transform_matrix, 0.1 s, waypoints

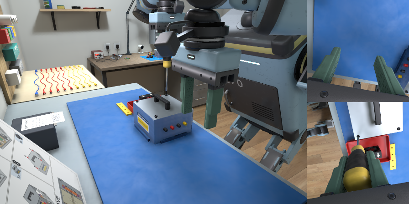R 404 -102 252, 1 3 -100, 100 3 1, 29. L 545 219 199, 0 0 -100, -1 -100 0, 55. Base. Camera 773 461 365, -44 -80 -40, -87 49 -1
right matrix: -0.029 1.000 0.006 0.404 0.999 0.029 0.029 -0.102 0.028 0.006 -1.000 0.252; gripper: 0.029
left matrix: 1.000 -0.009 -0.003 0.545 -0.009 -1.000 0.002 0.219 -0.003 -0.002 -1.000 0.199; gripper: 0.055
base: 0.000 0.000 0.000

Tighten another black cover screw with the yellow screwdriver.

right matrix: 0.655 0.755 0.017 0.405 0.755 -0.655 0.022 -0.102 0.028 -0.001 -1.000 0.248; gripper: 0.000
left matrix: 1.000 -0.008 -0.005 0.546 -0.008 -1.000 0.005 0.219 -0.005 -0.005 -1.000 0.199
